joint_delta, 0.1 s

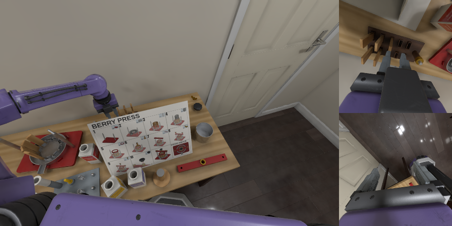R joints 147 68 29 54 -32 -118 -71, 451 -670 353, 0 0 -100, -100 6 0, 94. L joints 110 63 53 102 -61 -83 -89, 493 336 144, -1 1 -100, -52 85 1, 28. Torso joints 797. Base. Head 6 54. Camera 123 6 722, 58 6 -81, 10 -100 0

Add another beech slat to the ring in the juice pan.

R503502499503499498502500 L486474506497492521465500 B500500500
